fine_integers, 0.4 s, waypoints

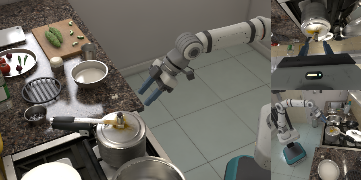R 593 423 247, 52 41 -75, -62 78 0, 50. Camera 323 1225 1027, 27 -70 -66, -94 -33 -3
59325,42340,24741,-7999,23022,3031,4987

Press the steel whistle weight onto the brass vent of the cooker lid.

done
